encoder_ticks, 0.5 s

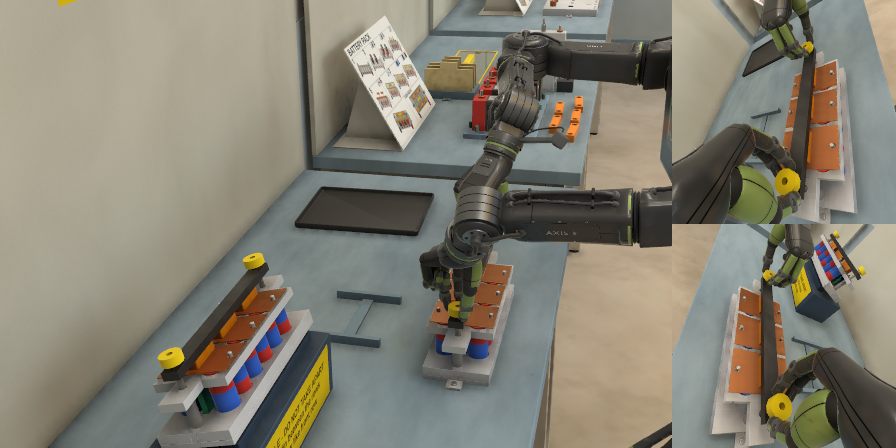R joints 92 13 -95 102 66 -57 44, 433 115 126, 0 0 -100, 60 80 0, 21, tips 14 28 124, 24 63 125, 6 64 125, -10 41 58, -21 40 53. L joints 98 72 -103 83 126 -66 -65, 474 382 125, 0 0 -100, -39 92 0, 21, tips 15 -29 124, 24 -65 125, 5 -66 125, -10 -41 58, -21 -40 53. Torso joints 426. Base. Camera 460 1639 822, 14 -90 -40, -99 -14 -4
3100,2196,969,3210,2802,1404,2551,21,14,28,124,24,63,125,6,64,125,-10,41,58,-21,40,53,3166,2872,875,2998,3483,1293,1311,21,15,-29,124,24,-65,125,5,-66,125,-10,-41,58,-21,-40,53,426,0,0,2048

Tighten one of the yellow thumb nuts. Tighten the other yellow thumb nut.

3092,2019,970,3160,2677,971,3240,6,19,48,118,22,53,122,6,54,121,-10,42,56,-21,42,51,3108,2643,908,2696,3505,876,706,6,16,-49,117,22,-54,122,5,-54,121,-11,-42,56,-21,-41,51,432,0,0,2048
